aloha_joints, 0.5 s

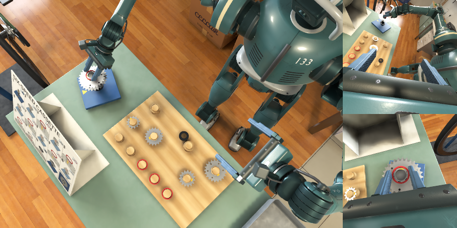R joints 47 97 -66 103 -117 34 38, 462 -556 149, 65 -17 -74, -23 -97 2, 42. L joints 84 28 -45 84 -56 91 -20, 443 33 449, -26 -81 -53, -95 11 30, 110. Torso joints 428. Base. Camera 665 -16 1084, -27 -18 -95, -61 80 2
[1.460, 0.487, -0.785, 1.463, -0.981, 1.583, -0.349, 1.00, 0.815, 1.688, -1.145, 1.803, -2.044, 0.585, 0.669, 0.38, 0.428, 0.000, 0.000, 0.000]

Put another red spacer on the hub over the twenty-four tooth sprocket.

[1.460, 0.487, -0.784, 1.463, -0.981, 1.583, -0.349, 1.00, 0.797, 1.672, -1.167, 1.791, -2.091, 0.554, 0.707, 0.28, 0.428, 0.000, 0.000, 0.000]
